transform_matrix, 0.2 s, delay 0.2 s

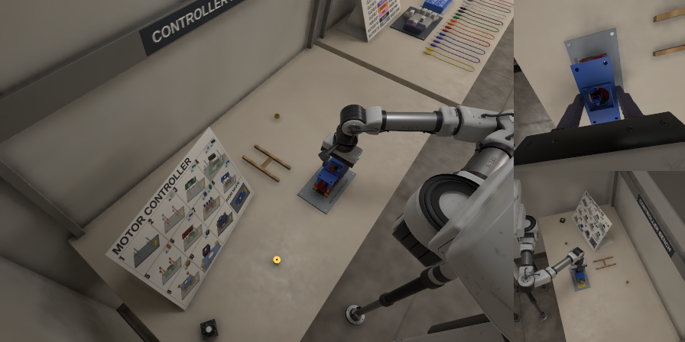R 541 -156 103, -1 -1 -100, 98 19 -1, 57. Base. Camera 291 412 900, 42 -38 -83, -64 -77 2
matrix: -0.195 0.981 -0.013 0.541 0.981 0.195 -0.007 -0.156 -0.005 -0.014 -1.000 0.103; gripper: 0.057
base: 0.000 0.000 0.000

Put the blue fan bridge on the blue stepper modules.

matrix: -0.194 0.981 -0.011 0.541 0.981 0.194 -0.008 -0.156 -0.006 -0.013 -1.000 0.081; gripper: 0.047
